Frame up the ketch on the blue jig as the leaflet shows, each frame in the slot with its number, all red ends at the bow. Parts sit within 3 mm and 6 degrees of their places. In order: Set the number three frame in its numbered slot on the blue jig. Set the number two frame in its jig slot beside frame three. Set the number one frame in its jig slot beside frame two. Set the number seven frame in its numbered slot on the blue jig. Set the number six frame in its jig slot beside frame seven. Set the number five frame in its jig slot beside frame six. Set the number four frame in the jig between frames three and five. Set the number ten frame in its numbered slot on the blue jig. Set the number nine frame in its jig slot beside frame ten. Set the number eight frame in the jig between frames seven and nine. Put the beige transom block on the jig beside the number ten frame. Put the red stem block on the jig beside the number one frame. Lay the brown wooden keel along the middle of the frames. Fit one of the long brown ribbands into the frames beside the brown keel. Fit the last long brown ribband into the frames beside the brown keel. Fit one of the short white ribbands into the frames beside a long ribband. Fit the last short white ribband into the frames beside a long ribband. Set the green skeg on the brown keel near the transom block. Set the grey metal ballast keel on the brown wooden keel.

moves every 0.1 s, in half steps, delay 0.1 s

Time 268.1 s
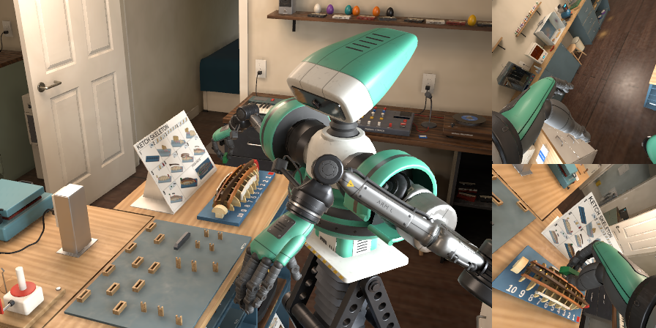C525 R481708724510596526406501533008t514533625i524555626m506558625r490543555l478542550e550699652 L508646447500600500583500556096t515512623i521394624m504394625r488393622l472396602e601638441

R500532500
R500556500
R500572500
R500576498
R500568498
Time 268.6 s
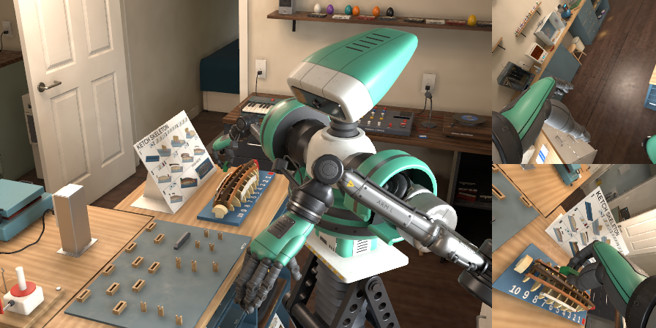C525 R481721724510596525406501533008t514533625i524555626m506558625r490543555l478542550e551702646 L508646447500600500583500556096t515512623i521394624m504394625r488393622l472396602e601638441

R500550500t504512497
R500528500
R500512500
R500506500
hold
